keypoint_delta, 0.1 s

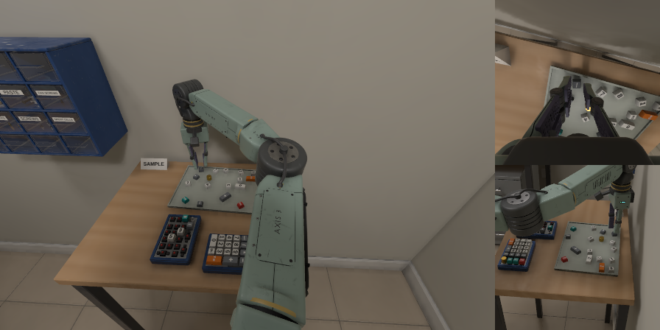R -169 464 603, 0 100 -1, 98 0 18, 21. Base. Camera 510, 0 62 78, 100 0 0

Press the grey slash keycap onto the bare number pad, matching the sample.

R500503500501500501501500501 B500500500
